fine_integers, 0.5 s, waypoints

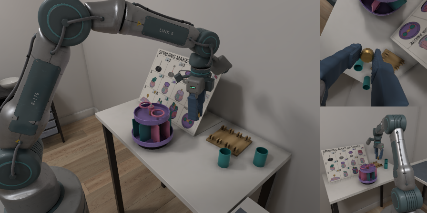R 585 -137 963, 0 1 -100, 90 43 1, 27. Base. Camera 98 -618 1370, 49 72 -49, 82 -57 -2
58475,-13701,96265,-16775,-26530,-169,2738,0,0,0

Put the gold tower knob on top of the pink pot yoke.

53900,-6292,100128,-9140,-29928,-147,0,14,7,1
